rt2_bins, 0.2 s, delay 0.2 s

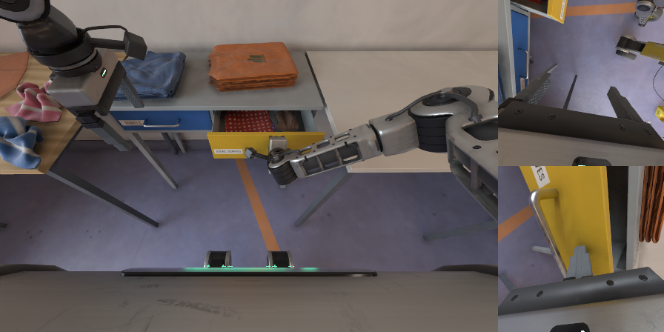R 502 -84 735, 82 0 -57, 57 0 82, 0. L 375 244 968, 8 0 -100, -99 -7 -8, 105. Base. Head 0 57. Camera 109 0 1216, 54 0 -84, 0 -100 0

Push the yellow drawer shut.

0 141 128 126 128 122 128 255 128 128 128 128 128 128 11 128 128 128 128 128
